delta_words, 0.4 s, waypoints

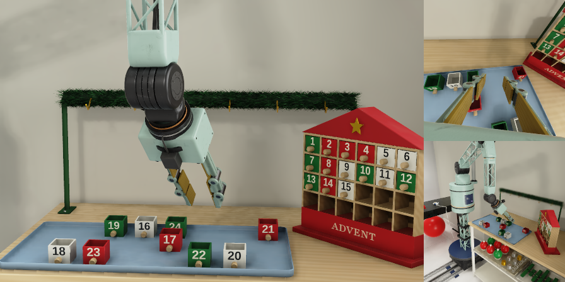R -18 331 1400, 25 74 62, 94 -2 -35, 54. Base. Camera 448, 0 15 99, 100 -1 0

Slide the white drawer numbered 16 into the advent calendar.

R left 134 down 30 away 16 ccw 17 tipleft 2 B500500500
